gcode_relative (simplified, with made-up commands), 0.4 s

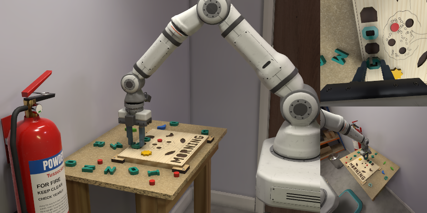R 608 20 41, 0 0 -100, -99 11 0, 35. Base. Camera 92 1282 579, 30 -91 -29, -95 -31 -3

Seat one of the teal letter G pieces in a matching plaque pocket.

G91 G1 X0.3 Y-0.1 Z-7.0 A0.0 B0.0 C0.0 S0.0
